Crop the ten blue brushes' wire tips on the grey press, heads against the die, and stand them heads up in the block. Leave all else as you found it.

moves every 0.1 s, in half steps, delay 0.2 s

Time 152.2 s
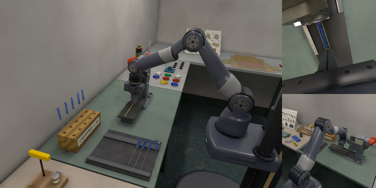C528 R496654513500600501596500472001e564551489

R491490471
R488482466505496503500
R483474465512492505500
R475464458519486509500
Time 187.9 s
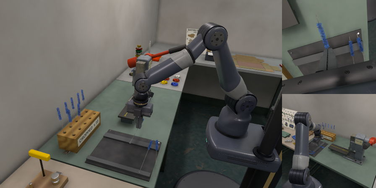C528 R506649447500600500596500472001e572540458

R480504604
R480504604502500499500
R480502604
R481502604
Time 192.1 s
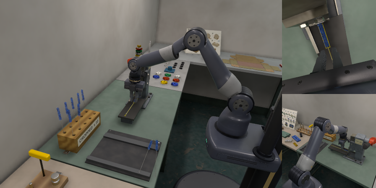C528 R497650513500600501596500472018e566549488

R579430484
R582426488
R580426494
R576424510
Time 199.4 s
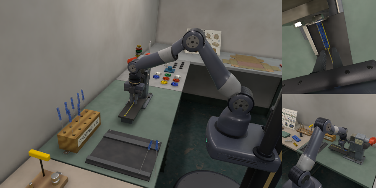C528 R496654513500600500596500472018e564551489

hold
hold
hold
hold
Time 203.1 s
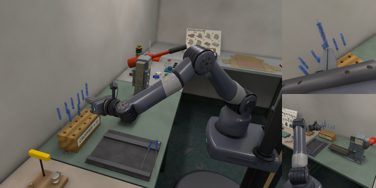C528 R445613446420513559560508580001e557559438

hold
R501498504501498502500
hold
hold
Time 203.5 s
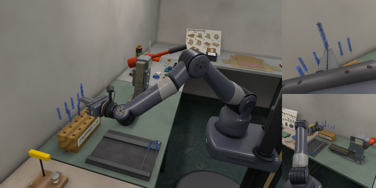C528 R440614447416503554554500584001e554563440

hold
hold
hold
R503496503
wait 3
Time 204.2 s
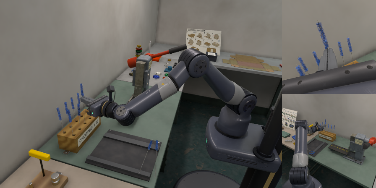C528 R440613448415503553553501585001e554562440

R502508501
R502520501
R502536501
R502546501
R502556501
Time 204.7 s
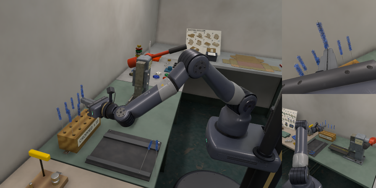C528 R440616448415503553553501585001e553564440

R502560501
R502554501
R502538501
R502520501
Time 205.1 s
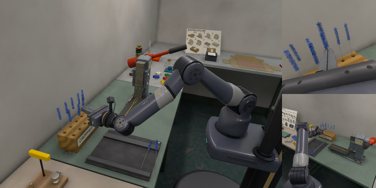C528 R440628447415503553553501585001e549571439

hold
hold
hold
R504498499500500500517
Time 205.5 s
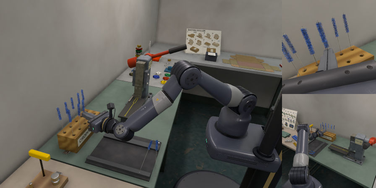C528 R440634447415503553553501585001e548574438

R508498498
R517496493496504499500
R528494487489508497500
R542498485481512493500
R552502484474516491500
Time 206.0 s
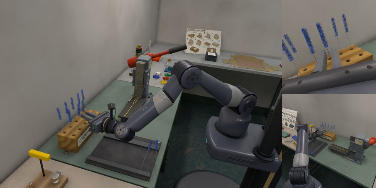C528 R442633446416504554554502584018e548574437

R556508485472520490500
R555512489471520488500
R551512491471520488500
R551512491472520490500
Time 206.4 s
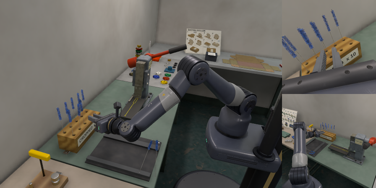C528 R452634443423519561564512576018e554567434

R553512488472520490500
R553512488470520490500
R553512488470518490500
R555512487471520488500
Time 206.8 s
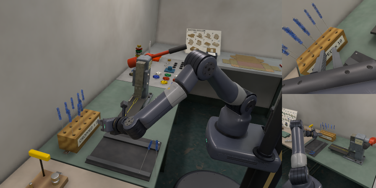C528 R462637441434537565574520564018e559561432

R555512487471520488500
R552512486472520490500
R552510486470520490500
R552512486469518488500
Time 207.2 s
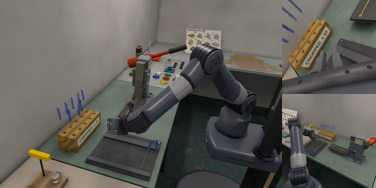C528 R475641437449559563585526545018e564555433

R552512486471518488500
R554512484472520490500
R554510484472520490500
R552510484471520488500
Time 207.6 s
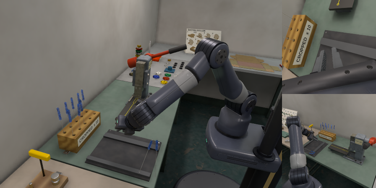C528 R486644434463576554593527526018e568550435

R552510484469520488500
R551510482470520490500
R553508482470518490500
R553510482471518488500
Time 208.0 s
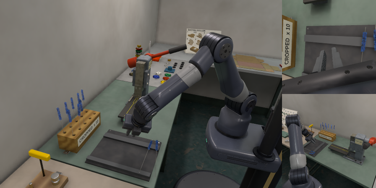C528 R498647430477589540597522506018e571545438

R553508482471520488500
R551510482472520490500
R543518485472518490500
R534526488472518490500
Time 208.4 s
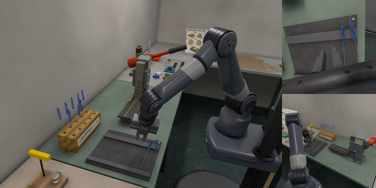C528 R509649426490597522598513487018e575541442

R520526492477514492500
R511522497486508496500
R504512499493504498500
R502502501498502499500
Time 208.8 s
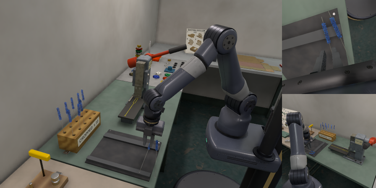C528 R517654423498600503596502473018e576540445

hold
hold
R500514500500498500500
R500528500
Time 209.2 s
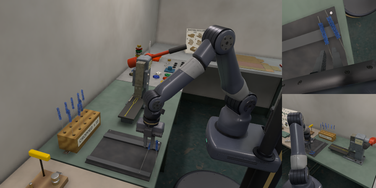C528 R517656422500600500596500471018e575540446

R502532499
R502526501
R502514501
R501504502
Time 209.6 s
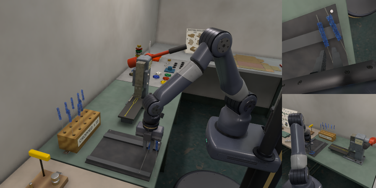C528 R517661422500600500596500472018e572543445

hold
hold
R502498501500500500482
hold
hold
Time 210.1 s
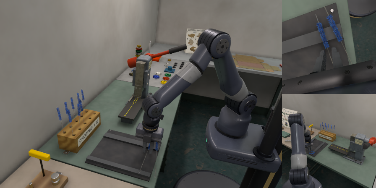C528 R517663422500600500596500472018e571544444

hold
hold
hold
R501480502
R501458504
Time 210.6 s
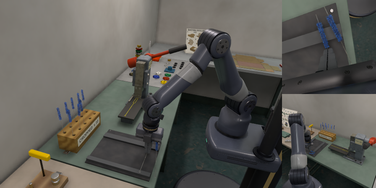C528 R517663422500600500596500472001e571544444

R498440515
R493432531
R485450559
R478478584
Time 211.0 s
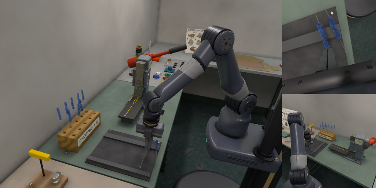C528 R517655423500600500596500472001e575540446

R473494598
R471500605
R473504609
R472504607
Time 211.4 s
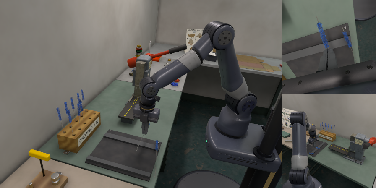C528 R512649440500600500596500472001e576538455

R471502605
R472502607
R472502607
R471502605
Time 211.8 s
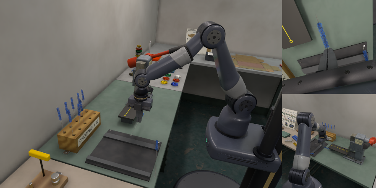C528 R506649460500600500596500472001e572540465

R473502604502500499500
R473504604
R480508598
R489512589
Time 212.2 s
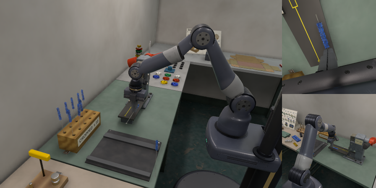C528 R499650484500600500596500472001e567545476

R499514565
R507514542
R506506521
hold
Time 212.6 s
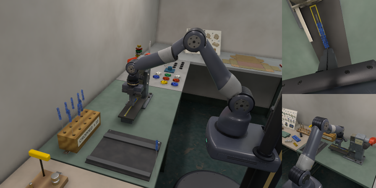C528 R495653506501600500596499472001e563550485

hold
hold
R502500499
hold
R502500499
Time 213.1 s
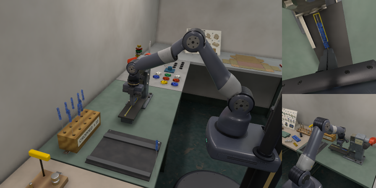C528 R495654508500600501596500472001e563550486

R501500498
hold
hold
hold
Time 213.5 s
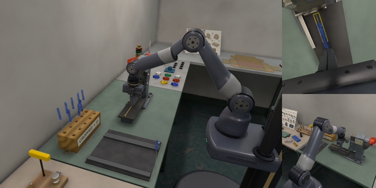C528 R495654508500600501596500472001e563551486

R503500503
R504500507
R505500511
R505500511
R506500513
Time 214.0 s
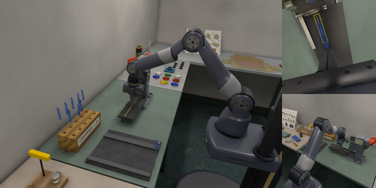C528 R495654509500600501596500472001e563551487

R506500513
R505500511
R505500511
R505500511
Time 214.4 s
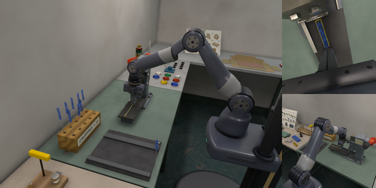C528 R496654512500600501596500472001e563551488

R505500509
hold
hold
R501498504502500501517
hold
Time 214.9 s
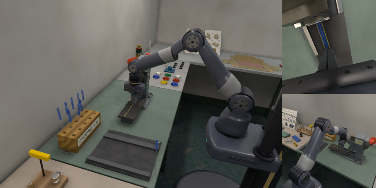C528 R497654513500600500596500472001e564551489

R502496501500500500500
R502492499
R504478499
R510462497
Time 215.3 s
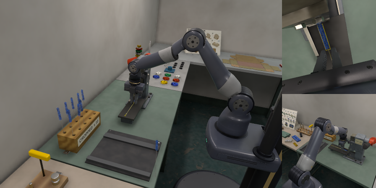C528 R497654514500600501596500472018e564551489

R531446493
R555438487
R573432484
R581430484
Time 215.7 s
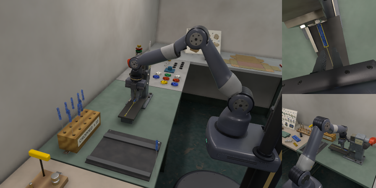C528 R498649513500600501596500472018e568546487

R580428488
R578426495
R576422510
R573422526
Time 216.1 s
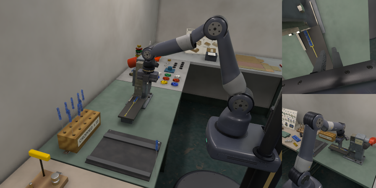C528 R516632510500600501596501472018e585533482

R563424541
R555424556
R548428567
R543430573
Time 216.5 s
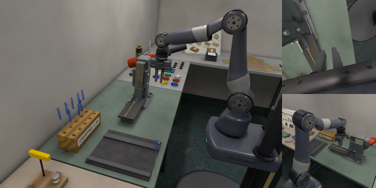C528 R532615515500600501596501472018e602526478

R538432576
R538432576
R538432578
R538434576500500500500
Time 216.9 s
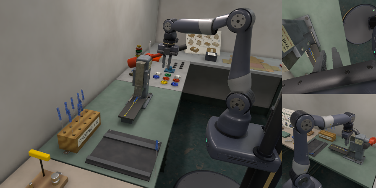C528 R541599530500600501596500472018e607525480

R538434576
R540434576
R540440576
R537454572
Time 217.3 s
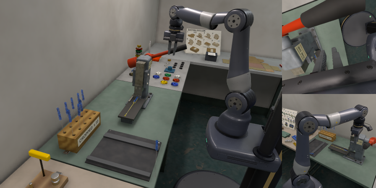C528 R549584548499600500596501472018e607526486

R532482557
R527510534
R526536511
R530560495
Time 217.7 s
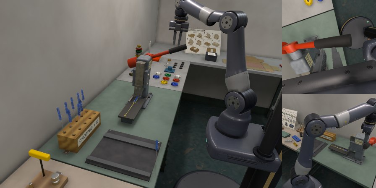C528 R557574563500600500596501472018e605529495

R533586492
R529598493
R522596495
R514592498
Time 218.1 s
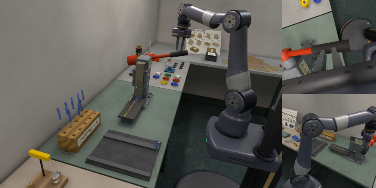C528 R563586563499600501596501472017e609528492

R506584500
R501578502
R497576503
R495578504
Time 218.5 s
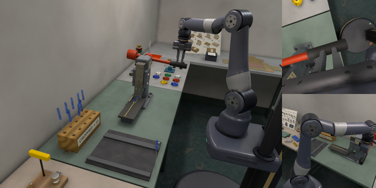C528 R566602562499600501596501472018e609528492

R495568504
R495556504
R499528502
R502516501
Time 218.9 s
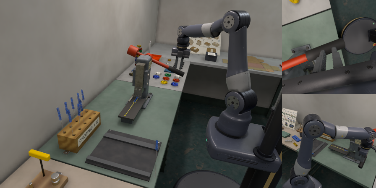C528 R565613563498600501596502472018e608529495

hold
hold
R506496500
R510474499
R512440498
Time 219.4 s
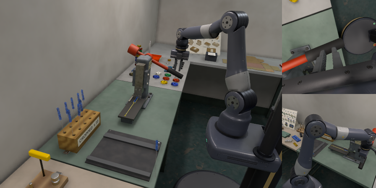C528 R564617563498600501596502472018e607530496

R510414499
R501400502
R489400505
R478402509
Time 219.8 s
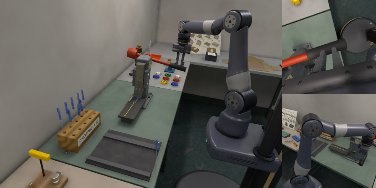C528 R566603562499600500596501472018e610528492

R470408511
R467428510
R470450503
R470480478
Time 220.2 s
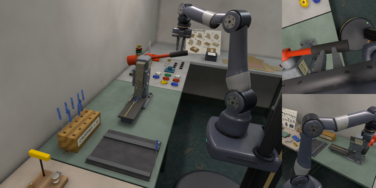C528 R562581564500600500596500472018e608529494

R468506449
R466528431
R465552425
R462564424
